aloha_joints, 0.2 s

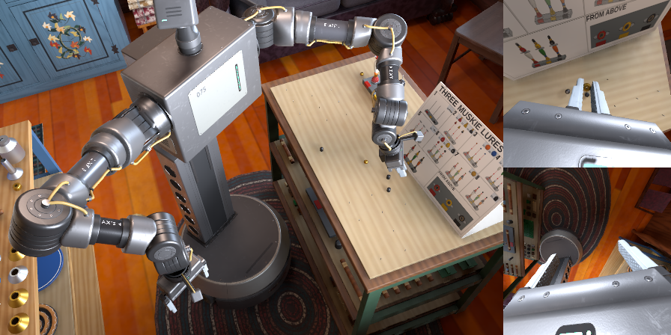R joints -41 123 21 131 -56 3 149, 366 -430 240, 0 0 -100, 0 -100 0, 110. L joints 88 35 -115 96 -63 -29 -1, 589 325 115, 36 19 -91, 49 -87 1, 15. Torso joints 807. Base. Camera 857 -604 1355, -44 41 -80, 76 64 -9
[1.535, 0.620, -2.014, 1.678, -1.096, -0.501, -0.014, 0.14, -0.711, 2.139, 0.359, 2.286, -0.976, 0.054, 2.603, 1.00, 0.807, 0.000, 0.000, 0.000]

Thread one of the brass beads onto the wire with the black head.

[1.584, 0.771, -2.021, 1.808, -1.111, -0.511, -0.049, 0.11, -0.711, 2.140, 0.359, 2.288, -0.977, 0.054, 2.605, 1.00, 0.807, 0.000, 0.000, 0.000]
